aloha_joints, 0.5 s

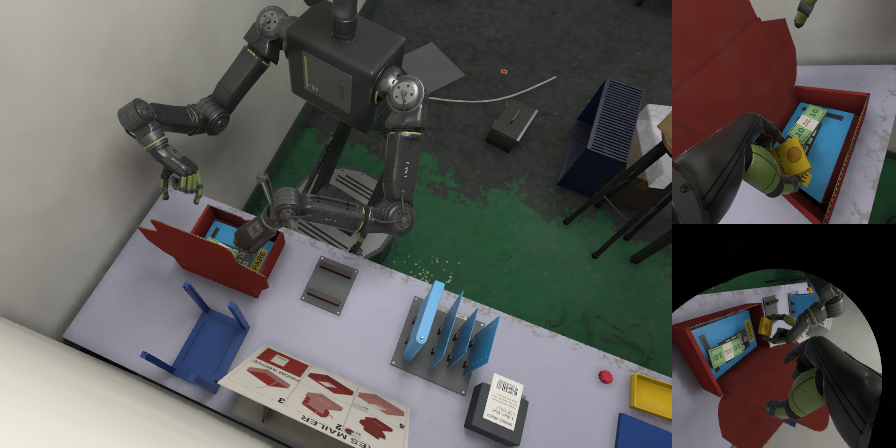R joints 57 10 -6 83 63 -108 -99, 580 -116 263, 60 26 -75, -48 87 -8, 41, tips 15 8 125, 15 86 126, 6 43 75, -10 40 66, -21 39 59. L joints 53 27 -49 100 48 -77 33, 533 51 126, -7 -17 -98, -92 40 0, 35, tips 16 -10 124, 15 -74 125, 7 -45 62, -10 -43 56, -22 -42 51. Torso joints 414. Base. Camera 844 546 1280, -38 -26 -89, -58 81 1
[0.930, 0.472, -0.862, 1.740, 0.838, -1.340, 0.582, 0.36, 0.016, -0.010, 0.124, 0.015, -0.074, 0.125, 0.007, -0.045, 0.062, -0.010, -0.043, 0.056, -0.022, -0.042, 0.051, 1.002, 0.167, -0.097, 1.453, 1.106, -1.892, -1.732, 0.43, 0.015, 0.008, 0.125, 0.015, 0.086, 0.126, 0.006, 0.043, 0.075, -0.010, 0.040, 0.066, -0.021, 0.039, 0.059, 0.414, 0.000, 0.000, 0.000]

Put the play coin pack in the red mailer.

[0.888, 0.464, -0.880, 1.720, 0.797, -1.287, 0.576, 0.21, 0.017, -0.026, 0.123, 0.017, -0.059, 0.122, 0.007, -0.044, 0.063, -0.010, -0.043, 0.056, -0.021, -0.041, 0.051, 1.002, 0.167, -0.097, 1.452, 1.106, -1.892, -1.732, 0.43, 0.015, 0.008, 0.125, 0.015, 0.086, 0.126, 0.006, 0.043, 0.074, -0.010, 0.040, 0.066, -0.021, 0.039, 0.059, 0.414, 0.000, 0.000, 0.000]
